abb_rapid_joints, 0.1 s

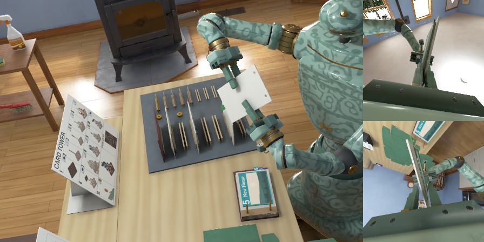R joints 123 50 -77 98 149 -81 -21, 508 -114 425, 21 75 -63, -94 -2 -33, 24. L joints 54 -9 -12 88 132 -81 -53, 522 -57 381, -14 -88 45, 94 2 34, 6. Torso joints 249. Base. Camera 1203 674 1257, -37 -64 -67, -77 62 -16
T_ROB_R: MoveAbsJ [123.5,49.6,-76.6,98.3,149.3,-81.0,-20.8], vmax, fine, tool0;
T_ROB_R: g_MoveTo 24.4;
T_ROB_L: MoveAbsJ [54.1,-8.6,-11.5,87.9,131.8,-80.5,-53.1], vmax, fine, tool0;
T_ROB_L: g_MoveTo 6.4;
Set_torso [249.1];
Set_base [0.0,0.0,0.0];

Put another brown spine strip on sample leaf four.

T_ROB_R: MoveAbsJ [124.9,51.7,-75.7,96.9,153.0,-85.3,-20.7], vmax, fine, tool0;
T_ROB_L: MoveAbsJ [54.0,-8.7,-11.5,87.9,131.8,-80.5,-53.1], vmax, fine, tool0;
T_ROB_L: g_MoveTo 0.0;
